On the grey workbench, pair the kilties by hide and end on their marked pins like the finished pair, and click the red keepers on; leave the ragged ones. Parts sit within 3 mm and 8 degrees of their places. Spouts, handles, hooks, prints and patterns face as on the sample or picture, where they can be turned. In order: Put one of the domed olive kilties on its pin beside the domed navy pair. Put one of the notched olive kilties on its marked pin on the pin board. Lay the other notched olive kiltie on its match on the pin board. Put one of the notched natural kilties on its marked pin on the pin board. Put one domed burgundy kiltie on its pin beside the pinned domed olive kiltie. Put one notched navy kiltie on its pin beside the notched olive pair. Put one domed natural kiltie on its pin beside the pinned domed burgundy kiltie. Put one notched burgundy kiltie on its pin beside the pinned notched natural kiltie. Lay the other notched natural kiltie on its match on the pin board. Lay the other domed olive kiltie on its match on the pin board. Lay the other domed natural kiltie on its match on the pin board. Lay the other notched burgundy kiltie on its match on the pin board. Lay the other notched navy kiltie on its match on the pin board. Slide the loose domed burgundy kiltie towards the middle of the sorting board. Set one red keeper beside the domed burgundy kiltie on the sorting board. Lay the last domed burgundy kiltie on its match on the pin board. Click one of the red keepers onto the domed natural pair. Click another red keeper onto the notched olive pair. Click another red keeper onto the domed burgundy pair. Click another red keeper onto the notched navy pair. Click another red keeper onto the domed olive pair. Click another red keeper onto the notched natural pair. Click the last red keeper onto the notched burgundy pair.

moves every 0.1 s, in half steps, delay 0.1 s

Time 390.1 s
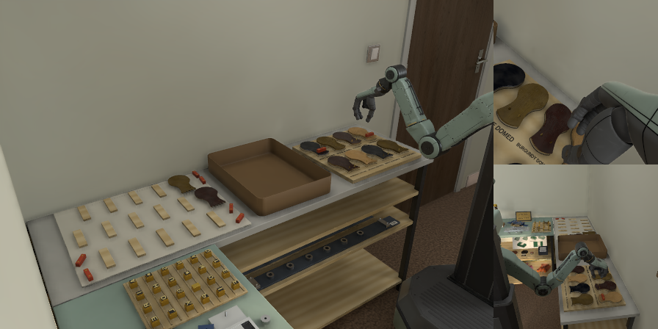C526 R635673723500600500439500579028t520532649i531580650m508579650r487549580e693678654

R435496419500490500500
R435498419498490501500
R437498417498488501500
R435500419498488501500
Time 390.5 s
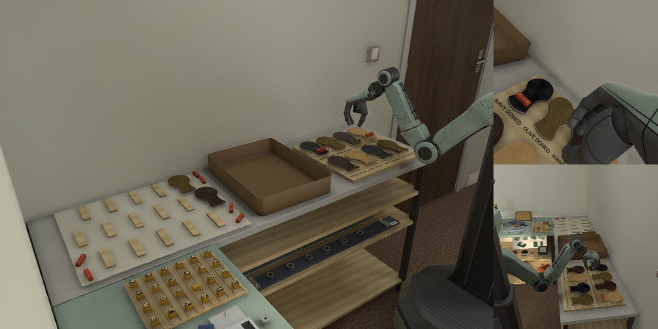C526 R621672704500600500433500574028t520532649i531580650m508579650r487549580e685680646

R435502419499490498500
R435500419499490498500
R435498419498490501500
R437500417498490501500
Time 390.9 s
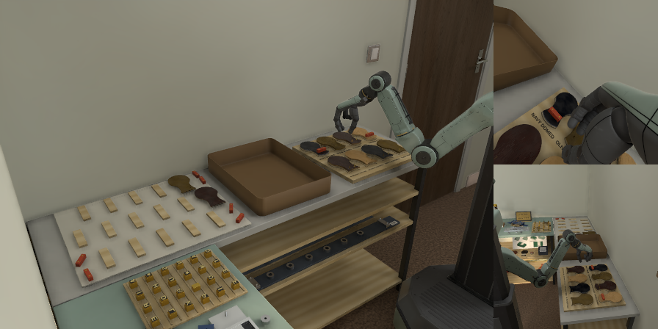C526 R606672686501600500427500568028t520532649i531580650m508579650r487549580e678680638

R438500419500488500500
R435500419500488500500
R435500419498490501500
R435500419498490501500
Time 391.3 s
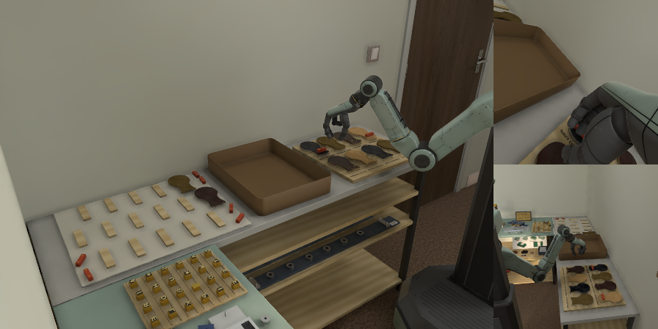C526 R592672667501600500422500562028t520532649i531580650m508579650r487549580e672678629

R436498420500490503500
R436498420501490502500
R437500417500490500500
R435500419498488501500
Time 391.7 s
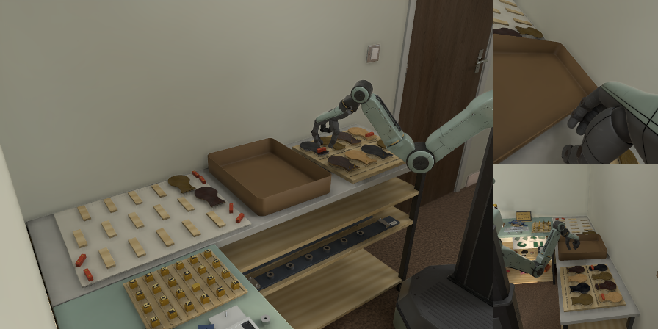C526 R578672649501600501417500556028t520532649i531580650m508579650r487549580e665676621

R435500419498488501500
R436500420498490501500
R436498420500490503500
R435498419501490502500
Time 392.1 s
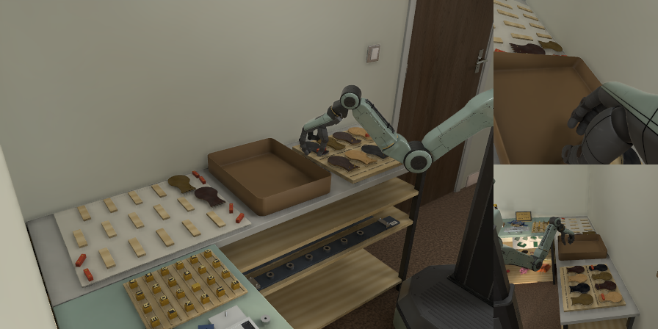C526 R565672633501600500413501550028t520532649i531580650m508579650r487549580e657671613

R437500417500490500500
R438500419498490501500
R438500422500490503500
R445498431500490503500
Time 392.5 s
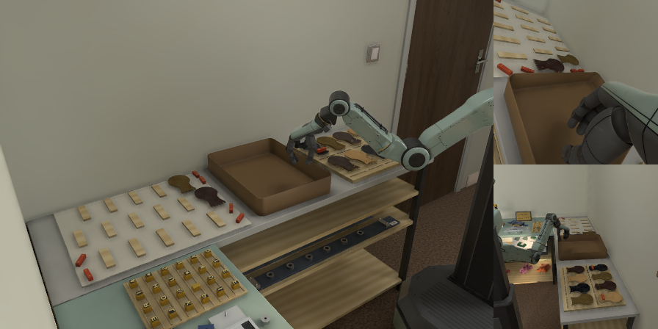C526 R549672612501600500409501542028t520532649i531580650m508579650r487549580e650664604

R456498446498492501500
R471500467
R490500488500498503500
R500500500
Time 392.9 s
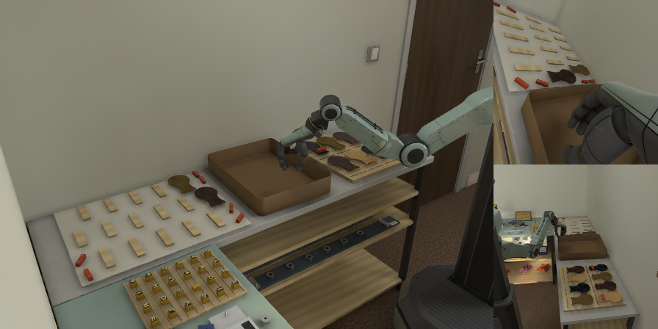C526 R541672601501600500407501538028t520532649i531580650m508579650r487549580e645657598

hold
hold
R500500500 B502500500
B510500500
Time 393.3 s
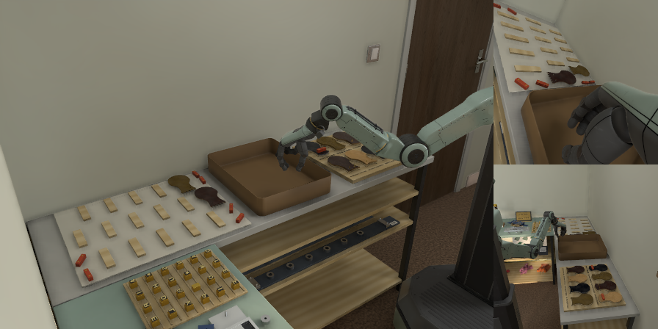C526 R541672601500600500407500537028t520532649i531580650m508579650r487549580e645657598

B522500500
B533500499
B542500498
B549500498
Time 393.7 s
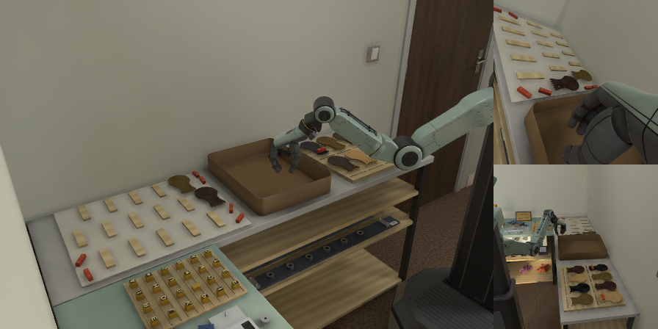C526 R534672597500600500407500537028t520532649i531580650m508579650r487549580e638657594

B553500498
B555500498
B555500497
B552500498
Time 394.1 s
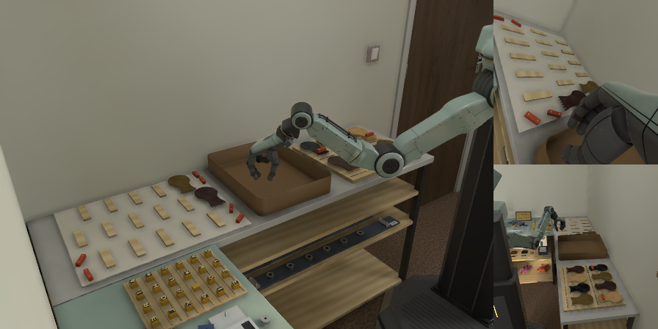C526 R514672585500600500407500538028t520532649i531580650m508579650r487549580e619657581

B547500498
B539500498
B530500499
B519500500
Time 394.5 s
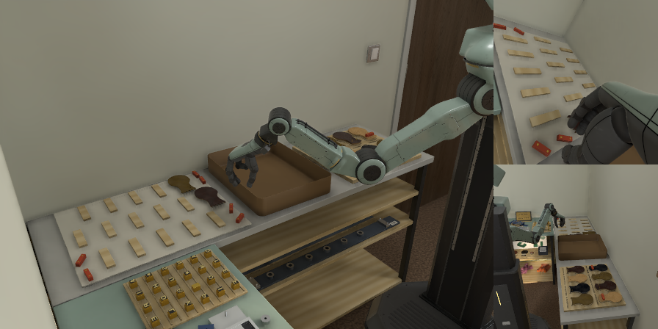C526 R495672574500600500408500538028t520532649i531580650m508579650r487549580e601657571

B508500500
hold
hold
hold
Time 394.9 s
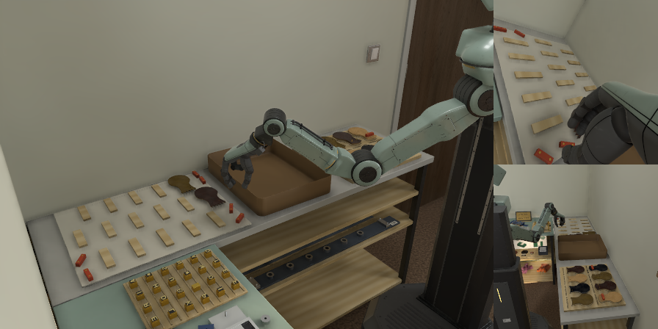C526 R492672572500600500408500539028t520532649i531580650m508579650r487549580e596657568

hold
R497528500
R498554504
R501578504
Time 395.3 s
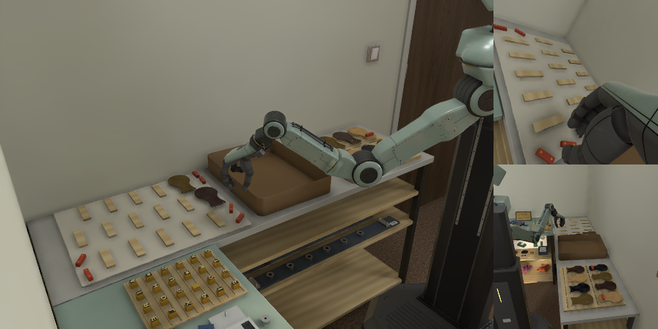C526 R492676572500600500408500538028t520532649i531580650m508579650r487549580e597658568

R498592501
R500600500500502500500
R500592500
R502572499
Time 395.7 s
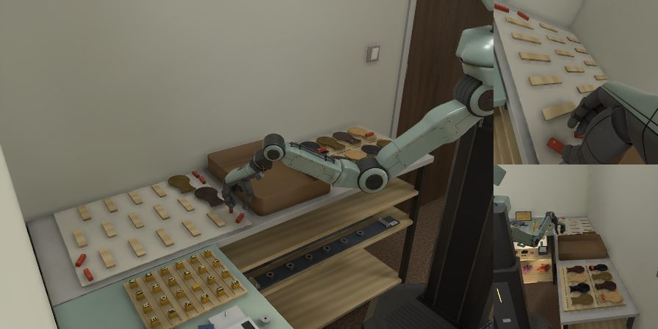C526 R492694573501600500408501539028t520532649i531580650m508579650r487549580e602665568

R502550499
R500524500
hold
hold
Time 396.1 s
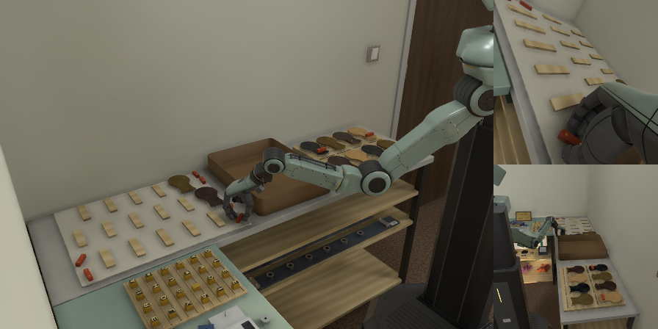C526 R492705573500600500408500539028t520532649i531580650m508579650r487549580e605668568

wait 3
R501500502
hold
hold
Rt499500500
hold
Rt500503500i500496500m500496500
Rt500505500i500495500m500495500
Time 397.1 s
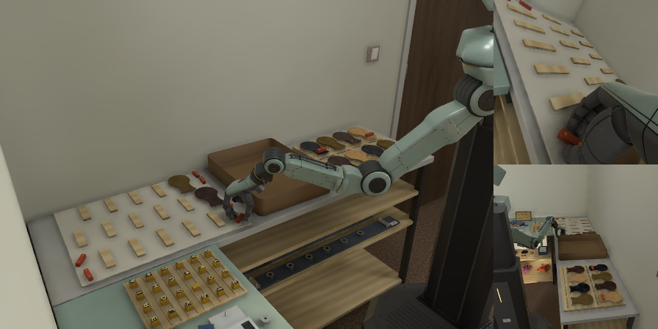C526 R492705573500600500408500539028t519533649i531580650m508579650r487549580e605668569

Ri500495500m500495500
Rt500504500i500495500m500494500
Rt500504500i500495500m500495500
Rt500504500i500494500m500494500
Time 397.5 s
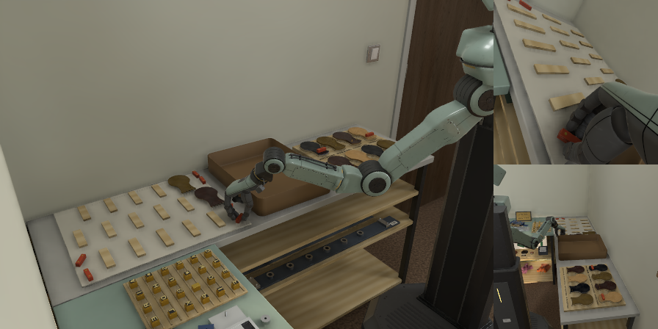C526 R492705573500600500408500539016t520537649i531573650m508572650r487549580e605668569

Rt500505500i500494500m500494500
Rt500500499i500496500m500499500
Rt501509497i499497498m500497497r500500499
R500502500t502517495i498494497m499493496r500500496
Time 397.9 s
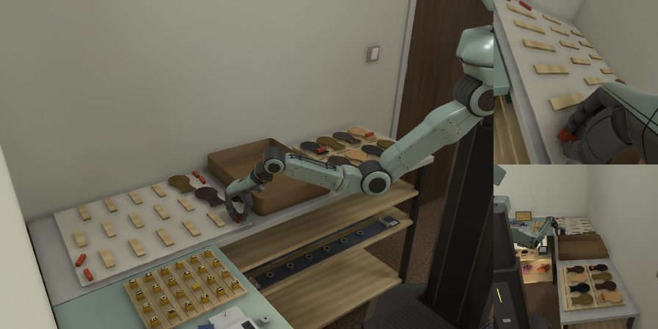C526 R492705573500600500408500539011t520538649i531568651m508568651r487549580e605668569

Rt502523492i498491496m499490495
Rr500500496
Rt502521493i498490496r500500497
Rr500500497
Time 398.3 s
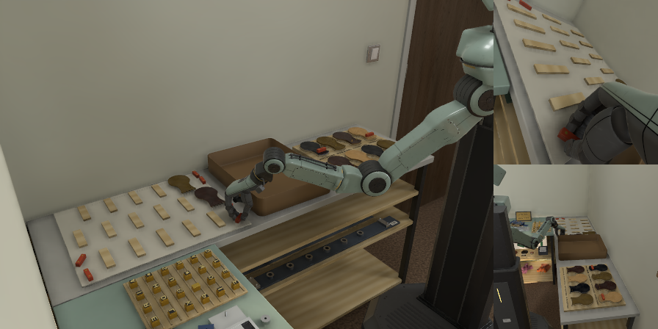C526 R492706573500600500408500539008t520541648i530569650m508568650r487549575e605668569

Rr500501497
hold
Rr500501497
R500496500
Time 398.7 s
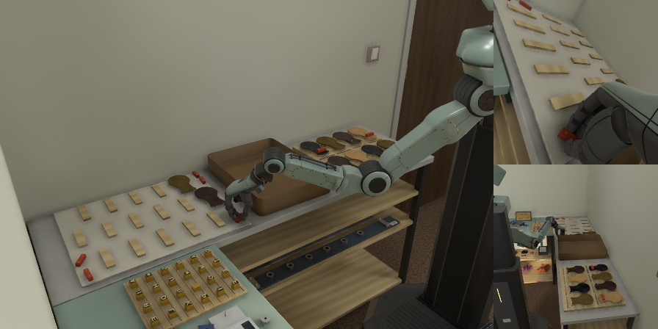C526 R492706573500600500408500539008t520541648i530569650m508568650r487550572e605668569

R500492500r500501497
R500474500
R500452500500502500500
R507430505501508502500
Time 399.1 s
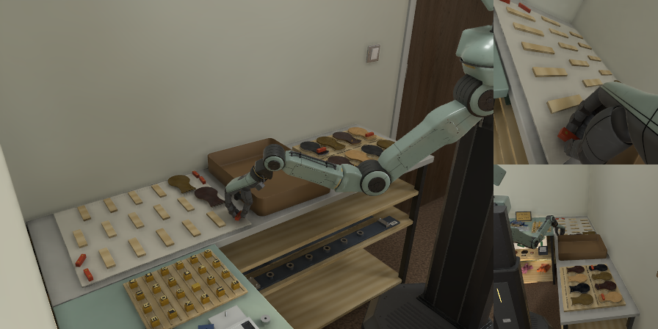C526 R492701573500600500408500539008t520541648i530569650m508568650r487551568e605667569

R515414511501514502500
R528412520500516503500
R544422533501518502500
R559438544503518500500
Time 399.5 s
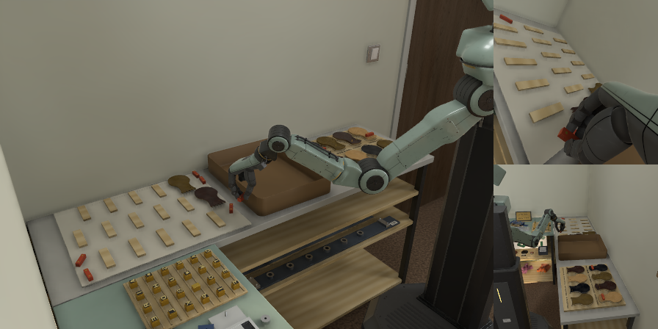C526 R495685576498600501412498547008t520541648i530569650m508568650r487551568e603665568

R569452552503518503500
R572468556501518502500
R578478560503518500500
R579488561503518500500
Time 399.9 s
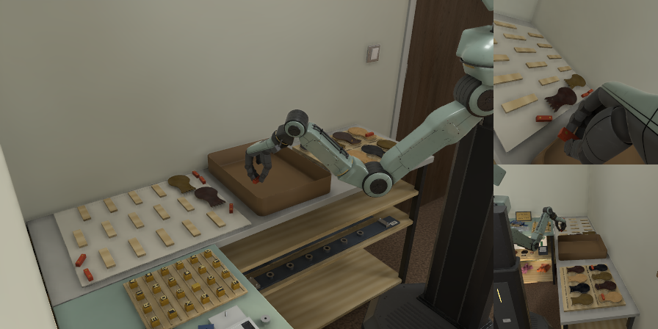C526 R512674588495600503420495560008t520541648i530569650m508568650r487551568e608670571

R579496561503518500500
R579498561503518500500
R579500561503518500500
R579502561503518500500
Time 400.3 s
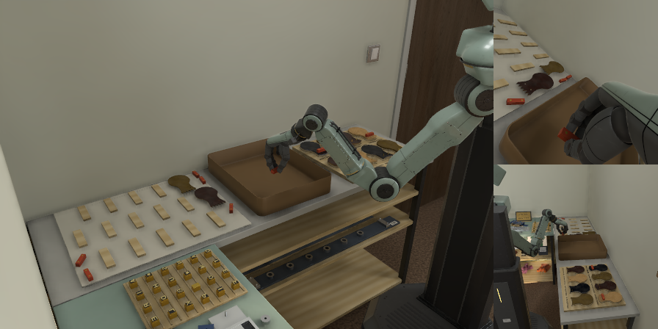C526 R529672602493600505429492570008t520541648i530569650m508568650r487551568e616678576

R579502561504518499500t501520493r500501499
R579502561504518499500
R578502560503518500500
R569502552502516499500
